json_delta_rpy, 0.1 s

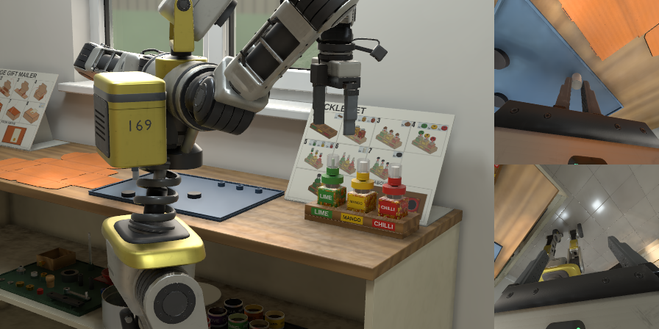R 279 -197 1180, 0 0 -100, 0 -100 0, 110. L 114 720 907, 0 0 -100, 36 93 0, 19. Base. Camera -405 -1454 1427, 37 90 -23, 93 -37 1

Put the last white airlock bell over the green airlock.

{"left": {"position": {"x": 7.1, "y": -9.4, "z": 10.2}, "grip": 0.14}}
